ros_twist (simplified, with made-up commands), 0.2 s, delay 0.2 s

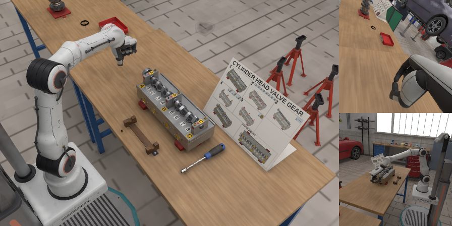R 602 329 118, 1 0 -100, 76 66 1, 0, tips 25 53 155, 26 78 157, 9 63 91, -14 60 82, -31 58 74. Base. Camera -43 -783 1178, 43 49 -76, 75 -66 0

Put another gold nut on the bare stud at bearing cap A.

twist: {linear: {x: 0.006, y: -0.213, z: 0.092}, angular: {x: 0.03, y: 0.00, z: 0.46}}
gripper: {position: 0.000}
thumb: {thumb_x: 0.000, thumb_y: 0.000, thumb_z: 0.000}
index: {index_x: 0.000, index_y: 0.000, index_z: 0.000}
middle: {middle_x: 0.000, middle_y: 0.000, middle_z: 0.000}
ring: {ring_x: 0.000, ring_y: 0.000, ring_z: 0.000}
little: {little_x: 0.000, little_y: 0.000, little_z: 0.000}
cmd_vel: {linear: {x: 0.000, y: 0.000}, angular: {z: 0.00}}
